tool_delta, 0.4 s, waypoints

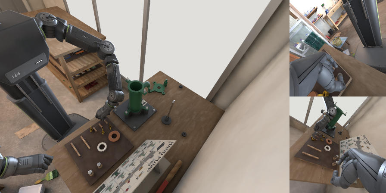R -361 635 142, 0 100 0, 91 0 42, 10, tips 14 23 91, 14 55 92, 6 37 62, -8 34 56, -18 33 50. L -208 802 474, -1 100 0, 87 0 49, 14, tips 14 -21 90, 14 -58 92, 5 -37 62, -8 -33 56, -18 -32 50. Base. Camera 839, 6 77 64, 100 -7 0

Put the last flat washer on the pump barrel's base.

R500500500500500500500t500500500i500500500m500500500r500500500l500500500 L487498509500499510501t500500500i500500500m500500499r500500500l500500500 B500500500
